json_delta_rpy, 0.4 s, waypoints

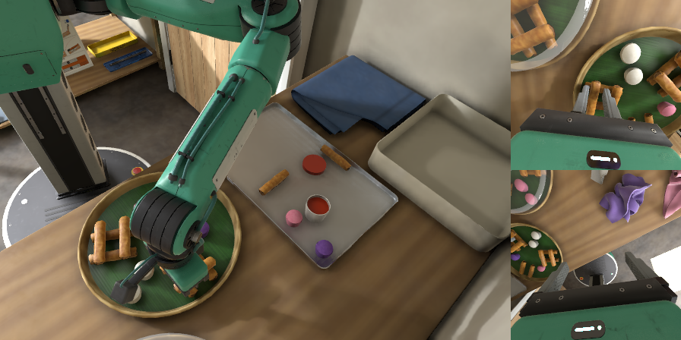R 568 -108 1052, 0 0 -100, 0 -100 0, 110. L 636 246 838, 0 -1 -100, -94 -35 1, 27. Base. Camera 889 240 1475, -54 28 -79, 38 92 6

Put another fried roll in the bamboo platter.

{"right": {"position": {"x": -0.4, "y": 0.6, "z": 0.3}, "rotation": {"roll": 0.0, "pitch": -0.1, "yaw": 0.0}}, "left": {"position": {"x": -81.9, "y": 133.1, "z": 20.6}, "rotation": {"roll": 0.2, "pitch": 0.3, "yaw": 0.5}, "grip": 0.27}}
